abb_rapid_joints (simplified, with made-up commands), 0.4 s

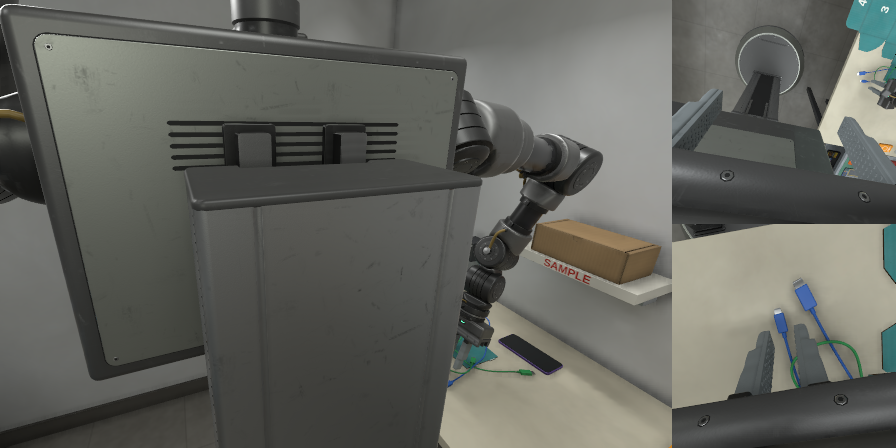R joints 50 82 -122 106 -17 -3 7, 182 -476 68, -2 31 -95, 100 8 0, 21. L joints 162 -3 -103 112 -31 57 -130, 262 -58 639, 0 0 -100, 0 -100 0, 110. Torso joints 913. Base. Camera -318 95 653, 85 -41 -32, -42 -91 3
T_ROB_R: MoveAbsJ [50.5,81.9,-122.3,106.5,-17.4,-3.0,6.8], v10, fine, tool0;
T_ROB_R: g_MoveTo 20.7;
T_ROB_L: MoveAbsJ [162.4,-3.3,-103.3,112.2,-30.8,56.6,-130.2], v10, fine, tool0;
T_ROB_L: g_MoveTo 110.0;
Set_torso [912.8];
Set_base [0.0,0.0,0.0];

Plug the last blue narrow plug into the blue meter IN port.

T_ROB_R: MoveAbsJ [48.0,78.7,-122.9,103.8,-14.7,-3.0,5.7], v50, fine, tool0;
T_ROB_L: MoveAbsJ [162.3,-3.4,-103.4,112.1,-30.8,56.7,-130.3], v10, fine, tool0;
Set_base [-0.1,0.0,0.0];
